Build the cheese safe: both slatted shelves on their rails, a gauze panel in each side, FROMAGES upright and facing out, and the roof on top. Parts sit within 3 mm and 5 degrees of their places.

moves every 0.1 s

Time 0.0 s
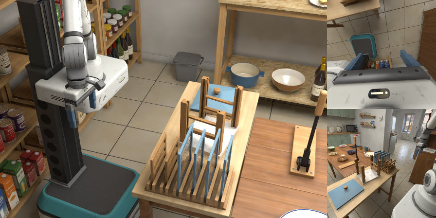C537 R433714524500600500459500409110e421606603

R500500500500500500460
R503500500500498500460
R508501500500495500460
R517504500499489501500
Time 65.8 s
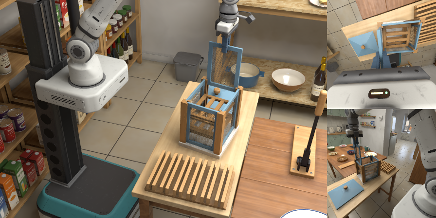C537 R561696604500600500452500412008e471619621

R499550499
R499551499501500500500
R500552500
R500551500
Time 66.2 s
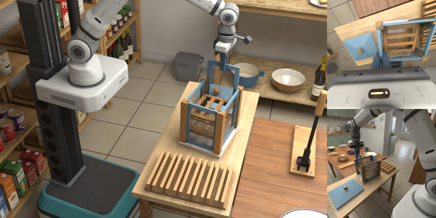C537 R560716603500600501452501412008e476622620

R500547500
R499540500
R499529500
R499519500
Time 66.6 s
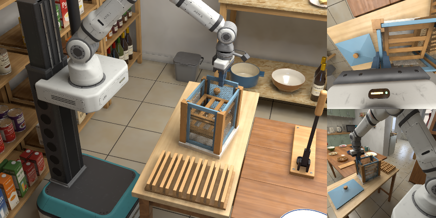C537 R560733603499600501452500412008e482627619

R500511500
R500508500
R500505500
hold
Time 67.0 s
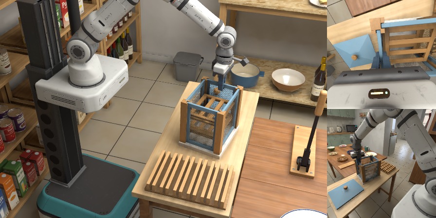C537 R560737603500600501452500412008e483628619

hold
R500500500500500500540
R500500500500500500540
R500500500500500500540
R500500500500500500540
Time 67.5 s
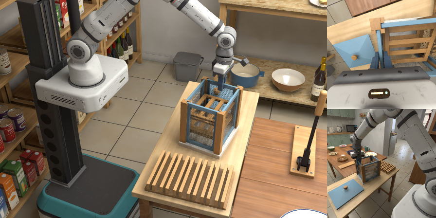C537 R560737603500600501452500412017e483629619

R500500500500500500535
hold
hold
hold
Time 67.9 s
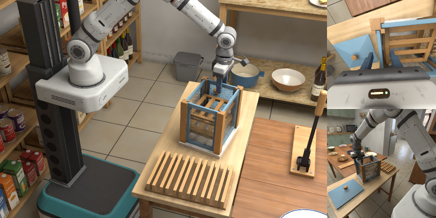C537 R560737603500600501452500412052e483629619

R499498500
R500491500
R500482501
R500469502
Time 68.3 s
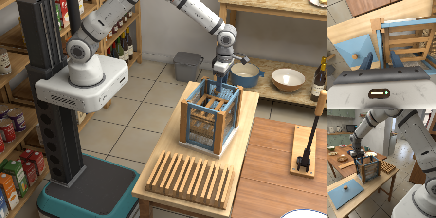C537 R560734603500600501452500412052e482627619

R500461505
R501467513500499500500
R501483523500497500500
R502502537500495500500
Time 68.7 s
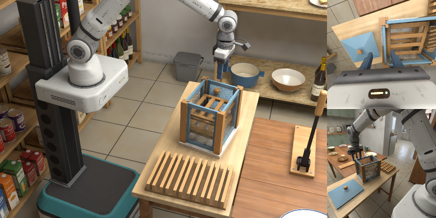C537 R561722608500600501453501412052e478623622

R503515549500494500500
R503524557500494500500
R503528558500494500500
R503533554500494500500
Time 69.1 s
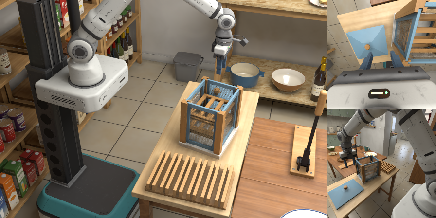C537 R562730629500600500461500408052e481625631

R502538548500494500500
R502543539500495500500
R502546530500497500500
R501548520501498500500
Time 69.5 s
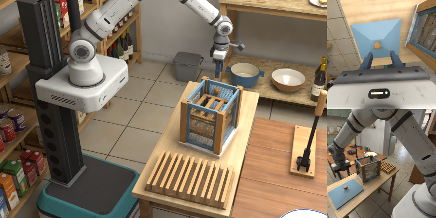C537 R563747646499600500467499406052e488633639

R501547513
R500538506
R500526503500499499500
R500512500
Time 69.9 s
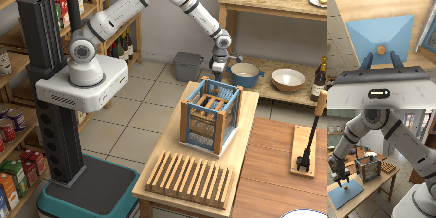C537 R563762649499600500468500405052e495641641

R500503500
hold
hold
hold
R499505500
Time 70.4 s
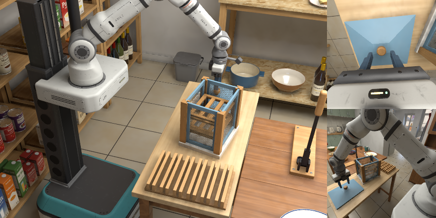C537 R563763649500600500469500405052e495641641

R499511500500500501500
R499519500
R500523501
R500521500
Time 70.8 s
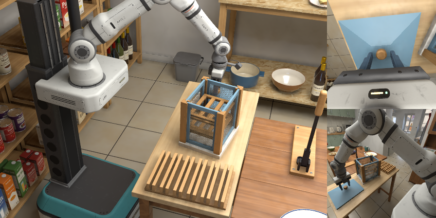C537 R563771650499600500469500405052e498645642

R500515500
R500507500
hold
hold
hold
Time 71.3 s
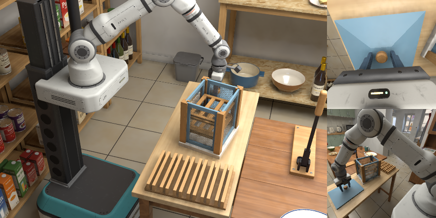C537 R563774650499600500469500405052e500647642

R500500500500501500460
R500500500500501500460
R500500500500500500460
R500499500500500500460
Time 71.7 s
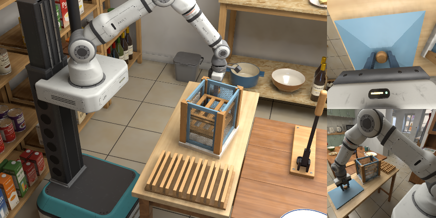C537 R563774650499600500468500405032e500647642

R500499500500500500464
hold
R500498500
R500491500
R499479500500499500500
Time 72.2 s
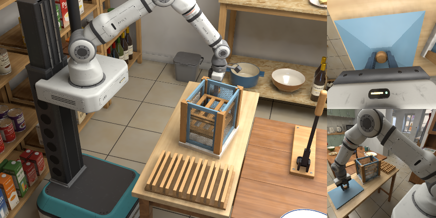C537 R563773650499600500468500405032e500647642

R499460501
R499444501
R501433500
R500429499
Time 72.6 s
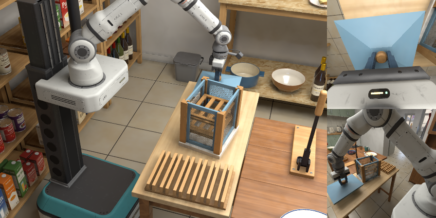C537 R563754650499600500469500405032e491636641

R500428499
R500429499
R499430496
R498432490500501500500
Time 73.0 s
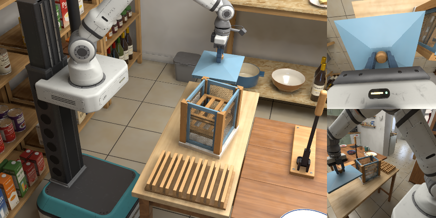C537 R563726649499600500469500405032e480625640

R495437478500502500500
R493445465500503500500
R490460450500504500500
R488474440500505500500
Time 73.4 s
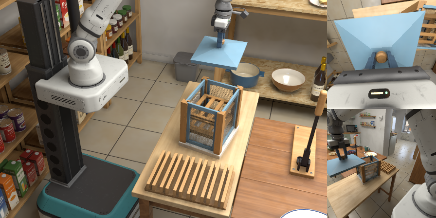C537 R560704636499600500466500406032e472618634

R486488434500505500500
R486497432500505500500
R486502431499505500500
R486504432499505500500
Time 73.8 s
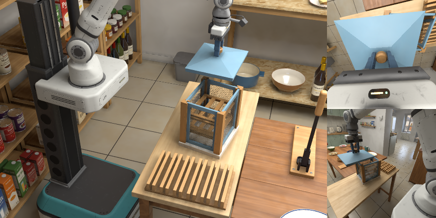C537 R555701609499600501459500409032e467616624

R487507436499505500500
R487512443500505500500
R491524457500504500500
R494533472
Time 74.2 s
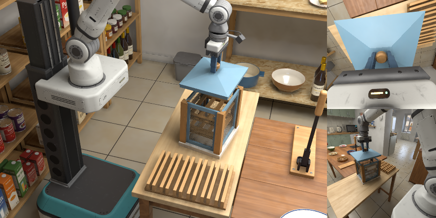C537 R550707586499600501453501412032e467617615

R497532486
R499524495
R500512500
R500504501
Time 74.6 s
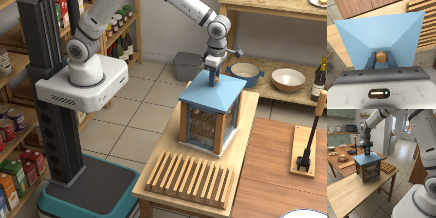C537 R549717582499600501453500412032e470620612

hold
R499499500
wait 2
R499501500
R499503500
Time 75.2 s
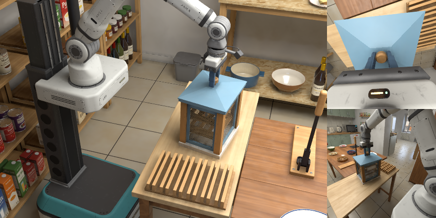C537 R549718583499600501453500412032e470620612

R499505500
R500505500
R500505500
R500504500
